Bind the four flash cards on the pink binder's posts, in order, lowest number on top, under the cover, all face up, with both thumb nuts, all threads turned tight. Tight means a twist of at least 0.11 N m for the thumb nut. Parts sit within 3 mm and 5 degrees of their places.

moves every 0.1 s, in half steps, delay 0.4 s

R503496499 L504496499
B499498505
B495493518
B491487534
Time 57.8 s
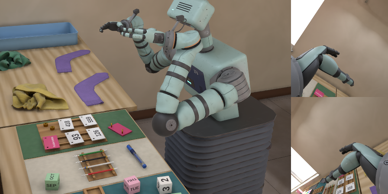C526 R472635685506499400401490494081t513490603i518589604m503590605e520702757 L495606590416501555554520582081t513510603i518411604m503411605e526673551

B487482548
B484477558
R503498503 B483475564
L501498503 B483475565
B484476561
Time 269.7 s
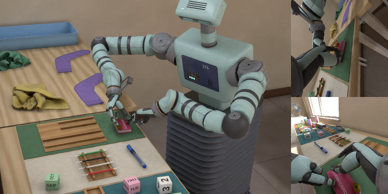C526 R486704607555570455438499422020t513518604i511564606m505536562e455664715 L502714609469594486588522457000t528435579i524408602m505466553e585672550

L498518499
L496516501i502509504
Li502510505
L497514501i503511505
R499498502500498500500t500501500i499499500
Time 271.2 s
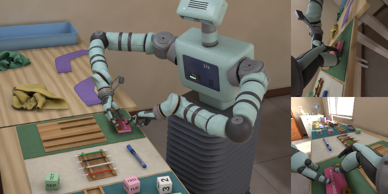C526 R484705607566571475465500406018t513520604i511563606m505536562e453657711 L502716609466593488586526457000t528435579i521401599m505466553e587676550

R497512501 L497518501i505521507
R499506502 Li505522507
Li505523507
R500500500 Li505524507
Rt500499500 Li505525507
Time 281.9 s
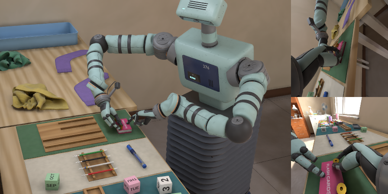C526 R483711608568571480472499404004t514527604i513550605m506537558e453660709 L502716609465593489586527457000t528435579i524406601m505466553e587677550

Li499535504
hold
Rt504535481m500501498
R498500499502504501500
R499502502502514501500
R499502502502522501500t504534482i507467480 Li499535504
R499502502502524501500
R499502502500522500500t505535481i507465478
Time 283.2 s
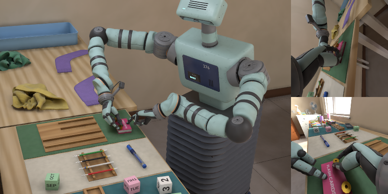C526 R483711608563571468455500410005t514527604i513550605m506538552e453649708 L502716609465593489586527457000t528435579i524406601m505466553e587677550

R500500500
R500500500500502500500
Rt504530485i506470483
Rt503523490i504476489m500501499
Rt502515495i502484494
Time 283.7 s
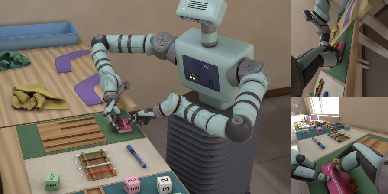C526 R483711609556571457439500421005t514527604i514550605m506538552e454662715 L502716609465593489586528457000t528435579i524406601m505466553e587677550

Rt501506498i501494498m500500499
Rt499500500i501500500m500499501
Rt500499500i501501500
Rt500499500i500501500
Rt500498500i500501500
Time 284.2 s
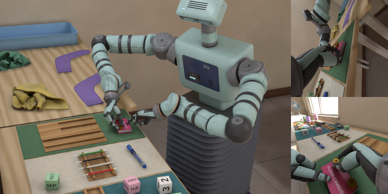C526 R483711609555571456438500421006t514526604i513551606m506538552e454662715 L502716609465593489586528457000t528435579i524406601m505466553e587677550

Rt500495500i500504500m500500501
Rt499494500i499505499m500499505
Rt498495500i499504499m500498506
Ri499502500m500499506
Rm499500505
Rt498499500m499501503
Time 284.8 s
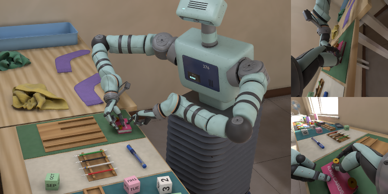C526 R483711609555571456438500421012t514522604i513556606m506537553e454662715 L502716609465593489586528457000t528435579i524406601m505466553e587677550

Ri500499500m500500502
Rt497500501m500501501
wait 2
Rt497500500m500500501
R499502497500496500500
R499502497500492500500
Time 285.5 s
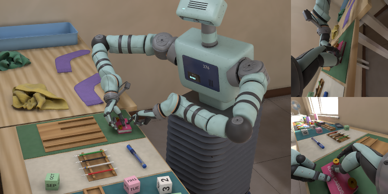C526 R483711609555571456438500421015t513519605i512558606m505536562e454662715 L502716609465593489586528457000t528435579i524406601m505466553e587677550

R499502497500484500500t496501500
R501504498500476500500t496501499
R499502497500474500500
R493502496501478503500e498472474
R491502495501478503500e499524496
R497502497500472500500t495500500
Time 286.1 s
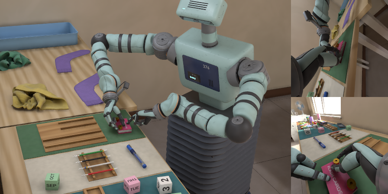C526 R483711609558571460444500417014t514520605i513558606m505536562e454659714 L502716609465593489586527457000t528435579i524406601m505466553e587677550

R499502496498464499500t494499500
R499500496498458499500
R499500496498456499500t493499500
R499500496498460499500
R499502496500470500500
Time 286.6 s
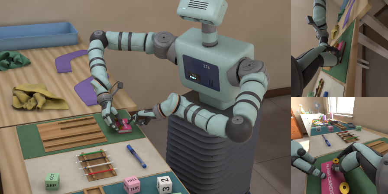C526 R483711608566571476465501406013t515521604i513558606m505536562e453656709 L502716609465593489586527457000t528435579i524406601m505466553e587677550

R499502497500482500500
R498502499500492500500t494498500
R498502499
hold
hold
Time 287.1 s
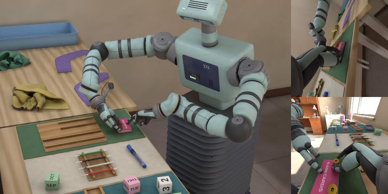C526 R483711608570571500500500400013t513521604i513558606m505536562e453667703 L502716609465593489586528457000t528435579i524406601m505466553e587677550

Li500536504
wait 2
R502502501497494514500t498501500i500497500
R504500501495490528500t500506499i501493499m500500499
R504498499493490534500t499501500i500498500m500501500
R504498499493490534500t499501500m500500501
R504498499493490534500t498500500i500502500m500500501e498470493
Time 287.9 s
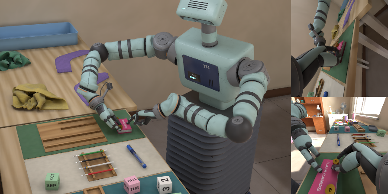C526 R483711608570571502503500400014t512521605i513558606m505536562e453668702 L502716609465593489586528457000t528435579i525406601m505466553e587677550

R504498499493490534500t497500500i500501500
R504500499493488534500
R506500500495488534500t496499500 Li499536504
R506500500495490534500t495499500
R504502499493490534500
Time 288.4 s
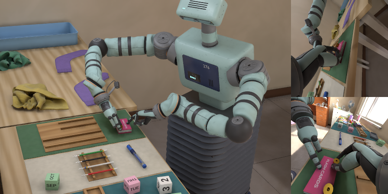C526 R483711608549587504512498401010t515523605i513555606m505537563e453661701 L502715609465593489586528457000t528435579i525406601m505466553e588676550

R504502501493490534500
R506502502494490530500t496498500
R511502504498494518500
R515502507500498506500
R508500513 Li498536504
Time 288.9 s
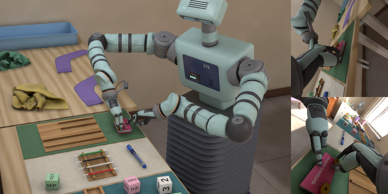C526 R484711608515599502524498403010t513523604i513556605m505537563e453655699 L502715609465593489586528457000t528435579i525406601m505466553e588676550

R499500516t502498501
R488500511
R482502503t502499501
R477502499t502499500i500496499
R473502499500500500500
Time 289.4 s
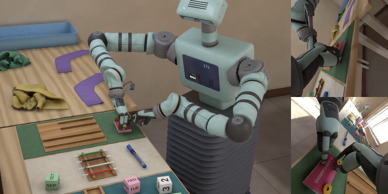C526 R486711610500600500528500404011t509523604i513556605m505537563e453653699 L502716609465593489586528457000t528435579i525406601m505466553e588676550

R473502504t501500500i500492499 Li499536504
R478502503i500490498
R498502480t500502499i501491498
R518502459t500510497i502485496m500500498
R525500468t499500500i500500501m500500499
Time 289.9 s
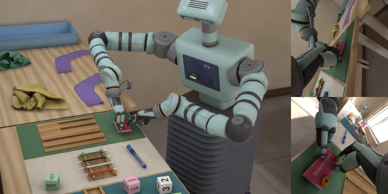C526 R482711610500600500529500404015t513522605i513562606m505537563e453653701 L502716609465593489586527457000t528435579i524406601m505466553e587676550

R524498491t501498501
R525498500m500500501
R525498500t507500501i500502500
R526498498t512501501
R525500502t516504501
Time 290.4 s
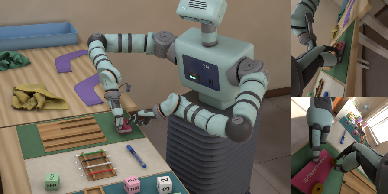C526 R483711605500600500529500404008t510524604i514552604m505537562e453654696 L502715609465593489586528457000t528435579i524407602m505466553e588676550

R507500523t520508500
R485502539t518513499
R476502528t509508498
R476500509
R475502500t495499500
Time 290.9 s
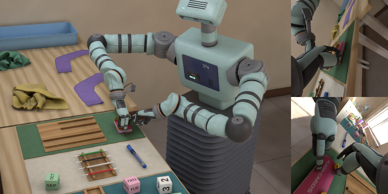C526 R488711605499600500529500404021t504513605i513556605m505537563e453654694 L502715609464593489586528457000t528435579i524408602m505466553e588676550

R473502499t492497501i499494499
R473500504i499491499e500492506
R478500503i500490498
R498502480t497498500i501488498
R520500460t497498500i500497499
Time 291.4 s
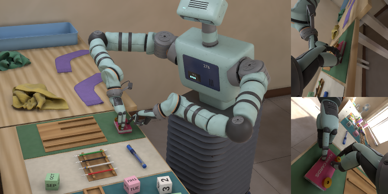C526 R483711610500600499529499404011t520526603i513563606m505537563e453653701 L502715609465593489586528457000t528435579i524407602m505466553e588676550

R525498468t499499500i500502500
R524500491i500503501
R521500501
R520498504t507503500
R512498515t511504501
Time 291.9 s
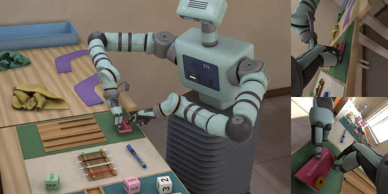C526 R482711606500600500529500404010t512522604i513553605m505537563e452653697 L502715609465593489586528457000t528435579i524407602m505466553e588676550

R503498522t515504501
R496498518t517502501
R493500508501502498500t519500501
R492502499503504492500 Li498534503
R492500497503506486500
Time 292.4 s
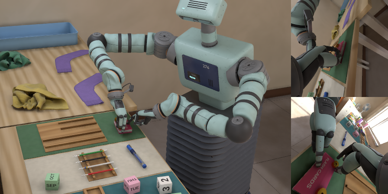C526 R485711606499600500529500404012t502522603i513556606m505537563e453653696 L502715609464593489586528457000t528435579i525408602m505466553e588676550

R494500498503510478500
R494500498502512473500t500499500
R494500498503512472500t499499500
R494500500504512470500t493499500
R494502500504512470500t492499500
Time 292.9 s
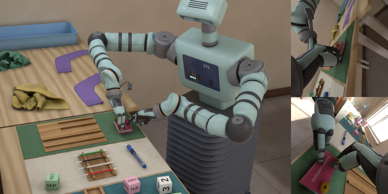C526 R484711608505600500527499404010t521524604i513556606m505537563e452653698 L502715609465593489586528457000t528435579i524407602m505466553e588676550

R494502500504512470500
R494504500504512470500t495499500
R494504500504514470500
R494506500504514470500
R496506501502512473500t497499501
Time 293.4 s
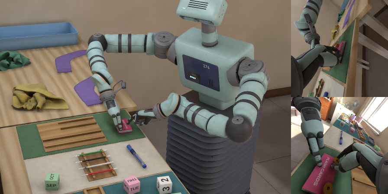C526 R484711608532595501515496401011t517523604i513556606m505537563e453656701 L502715609465593489586528457000t528435579i524408602m505466553e588676550

R498504499501506484500
hold
Rt497498500
hold
R502506501501500498500 Li500533504
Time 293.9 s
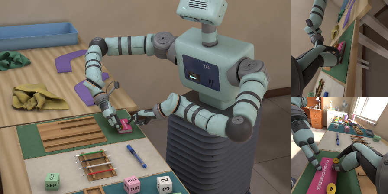C526 R483711608557582498501497400010t513523604i513556606m505537563e453662703 L502715609465593489586528457000t528435579i524408602m505466553e588676550

R500506500501504490500
R498508499504508482500
R500508500504508482500t498498500
R499506502501506485500
hold
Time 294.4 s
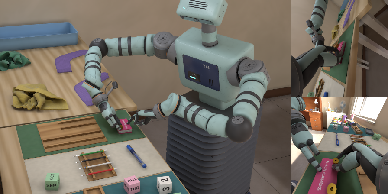C526 R483711608561579498500497400010t513523605i513556606m505537563e453663703 L502715609465593489586528457000t528435579i524408602m505466553e588676550

R502506501501500496500t498497500
R502504501501500498500
R502504501t497497500
hold
hold
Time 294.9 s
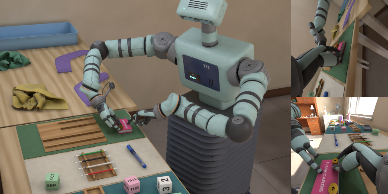C526 R483711608570571495494499400011t513523604i513556606m505537563e453666705 L502715609465593489586528457000t528435579i524407602m505466553e588676550

hold
R498500499500500500500t497497501
hold
R500500500
hold
R498500499500500500500
hold
R500500500t498499500
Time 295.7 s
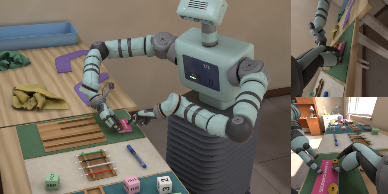C526 R483711608571570495493500400012t512522605i513556606m505537563e454666705 L502715609465593489586528457000t528435579i524407602m505466553e588676550

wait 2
R502504501500496500500t499498500i500502500
R504506501499490502500
R504506499499484502500
R503504497500478500500t498497500
R504504495502476501500 Li499534504
R503504497500478500500t497496500
R503504499500486500500
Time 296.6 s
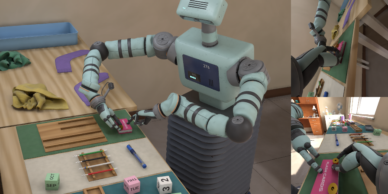C526 R483711608571571498498499400012t513522604i513557606m505537563e454667704 L502715609465593489586528457000t528435579i524407602m505466553e588676550

R500504500500492500500
R500504500t496497500
hold
Rt495497500
hold
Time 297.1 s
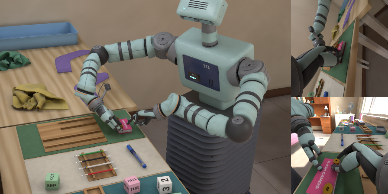C526 R484711608570571511516500401014t514521604i513558606m505537563e454669697 L502715609465593489586528457000t528435579i524407602m505466553e588676550

hold
R497502501500504500500t498503501i500494500
R497502501500508500500
Rt498504500i500494500
R500502500t498506500i500495500 Li499535503
R500502500500502500500t498506499i500499499
Rt498506499i500499499
Rt499508498i502489497
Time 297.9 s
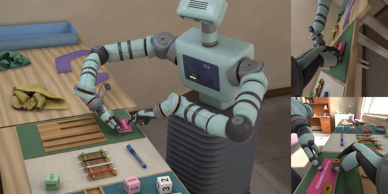C526 R484711608570571510514500401011t514522605i513554606m505537563e454669698 L502715609465593489586528457000t528435579i524407602m505466553e588676550

Rt500521492i504475491m500500497
Rt502533484i507464481
R500502500500502500500t503536480i507462476
R499500502500514500500m500500497 Li499534503
R499502504500528500500
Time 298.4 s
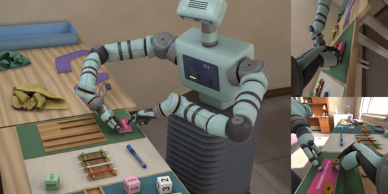C526 R484711608570571509512500401007t514526605i513553606m505537563e454669698 L502715609465593489586528457000t528435579i524408602m505466553e588676550

R499502504500534500500m500500497
R499502504500534500500m500500497
R499504504500534500500
R499504504500536500500e498466525
R499506502500536500500t507534482i507462476m500500498 Li500533504
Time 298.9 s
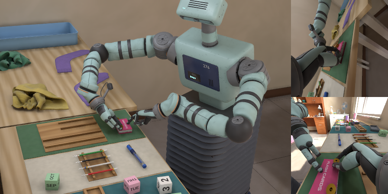C526 R484711608570571501502500400004t514527604i514551606m505537558e454668702 L502715609465593489586528457000t528435579i524408602m505466553e588676550

R499506502498534499500
R499504502498522499500e499460497
Rm500501499
hold
hold
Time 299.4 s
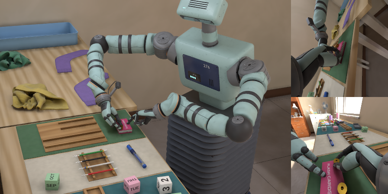C526 R484711608567571479470501405004t511528604i514552606m505537555e453659709 L502715609465593489586528457000t528435579i524408602m505466553e588676550

R500500500
hold
Rt508534482i508462476
hold
R500498500
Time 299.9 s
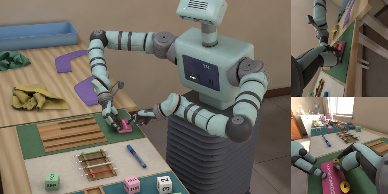C526 R483711609565571473461500408004t512528604i514552606m506538553e453654709 L502715609465593489586528457000t528435579i524407602m505466553e588676550

hold
hold
Rt509534481
R500500500t507525489i506471486 Li499533504
R501502498t502508498i501491497
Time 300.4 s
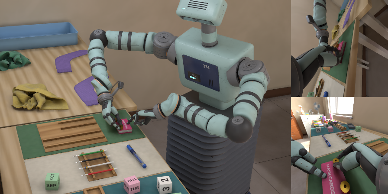C526 R483711609565571473461500408004t512528604i513551606m506538553e453654710 L502715609465593489586528457000t528435579i525407602m505466553e588676550

R503504499t499500500i500501500
R503504499500500500500t500499500i500502500
Rt500499500i500501500
Rt500498500i500501500
Rt500494500i500505499m500500502
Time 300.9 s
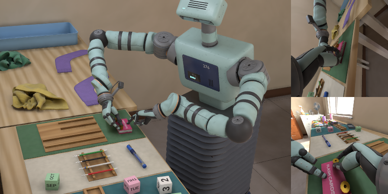C526 R483711608565571472461500408006t512527604i513552606m506538553e453654710 L502715609465593489586528457000t528435579i524407602m505466553e588676550

Rt500493500i500506499m500499503
Rt499492500i500504499m500497505
Ri500501500m500499506
Rt498495501i500499500m500500505
Rm500501504
Ri500499500
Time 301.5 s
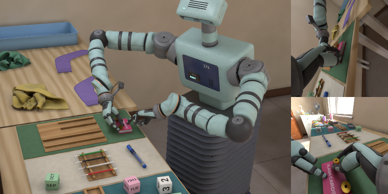C526 R484711608565571472461500408013t514522604i513559605m506537555e453654709 L502715609465593489586528457000t528435579i524407602m505466553e588676550

Rt497497501
hold
Rt497498500
hold
R500502500500498500500t496498500
R498502499500494500500t496499500
R499504497500488500500 Li499534504
R499502497500486500500
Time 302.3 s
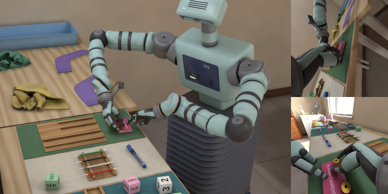C526 R484711608565571472461500408016t514519605i513558605m506537562e453654709 L502715609465593489586528457000t528435579i524407602m505466553e588676550

R498502499500488500500t495500500
R498502499500490500500
Rt495501500
hold
hold
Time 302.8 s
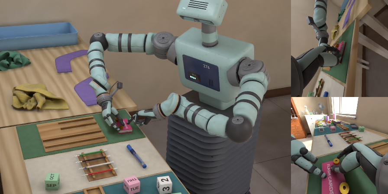C526 R484711608567571477468500405016t514518605i513558605m506537562e453658709 L502715609465593489586528457000t528435579i524407602m505466553e588676550

Rt495501500
Rt494501499
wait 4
R499504497500494500500
R497504497500488500500
R497504497499482502500
R497504497497478501500t494502500
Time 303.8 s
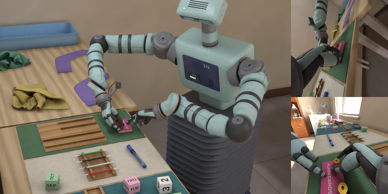C526 R484711608568571480472500404015t513519604i513558605m506537562e453660709 L502715609465593489586528457000t528435579i524407602m505466553e588676550

R497502497498474499500
R497502497500474500500
R497502497500482500500t493501499
R499504497t493500499
R498504499498496499500
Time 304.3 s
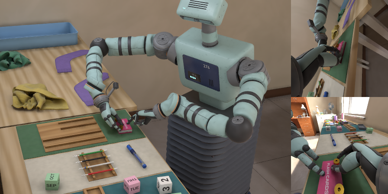C526 R484711608569571489484500401015t513520604i513558605m506537562e453664707 L502715609465593489586528457000t528435579i524407602m505466553e588676550

hold
Rt493499499 Li500535503
hold
hold
hold
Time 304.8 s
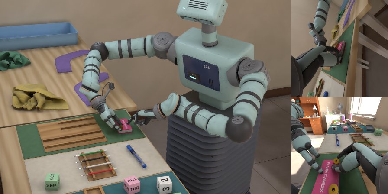C526 R484711608571571498498499400014t513521604i513558605m506537562e454668703 L502715609465593489586528457000t528435579i524407602m505466553e588676550

R498504499501508503500t497501500i500497500
R499504502501514503500t499503501i500495500
Rt500503501i500494500
R500504500t500504500i500494500
R501504498500502500500t499505500
Rt498505500i500500499
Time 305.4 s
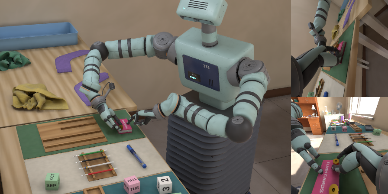C526 R483711608570571496494500400013t513521604i513557606m506537562e453667704 L502715609465593489586528457000t528435579i524408602m505466553e588676550

R500502500t498501499i500498499 Li499534504
Rt499514495i503483494m500500499
Rt501527488i506471486m500500497
R500502500500502500500t503535481i508464478
R499502502500514500500m500500497
R499502504500530500500t503534482i508464478m500500497
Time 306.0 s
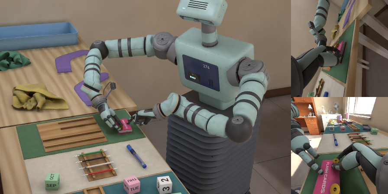C526 R483711608570571494491500400008t515524605i513553605m506537562e453666705 L502715609465593489586528457000t528435579i524408602m505466553e588676550

R499502504500536500500e498458518
R499504502500536500500m500500497
R497504501500534500500e498446499
R499506504500528500500e499464502 Li500534503
R501504503500524500500t505533483m500500498e501486504
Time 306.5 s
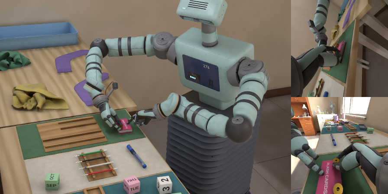C526 R484711608569572486480500402004t514527604i514552606m506537558e453664708 L502715609465593489586528457000t528435579i524407602m505466553e588676550

R502502501501514498500
hold
Rm500501498
hold
R500500500
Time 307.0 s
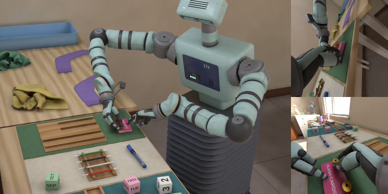C526 R483711608562572467454499411004t513527604i513551606m506537555e453652710 L502715609465593489586528457000t528435579i524408602m505466553e588676550

hold
Rt507533483
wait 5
Rt506530486i507468481
Rt503514495i503484494
R503502499t500499500i500501500 Li499533504
R503502497
Rt500499500i499501500
Rt500498500i500501500 Li500533504
Rt500496500i500503500
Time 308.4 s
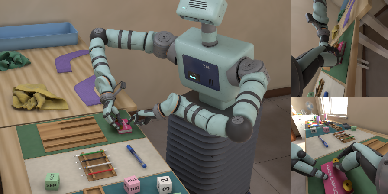C526 R483711609562571466452500412005t513527604i513551606m506538552e453652710 L502715609465593489586528457000t528435579i524408602m505466553e588676550

Rt500494500i500505499m500499504
R498502499t499494501m500498506
Rt499494501i500502500m500499506
Rm499500505
Rt498496501m499500504
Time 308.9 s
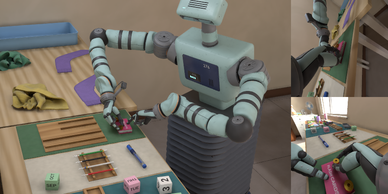C526 R484711608562571466452500412010t513524604i513555606m506538553e453652710 L502715609465593489586528457000t528435579i524407602m505466553e588676550

Rt497497501m500500502
Rm500500502
hold
Rt496498500 Li499534504
hold
R503502499500496500500
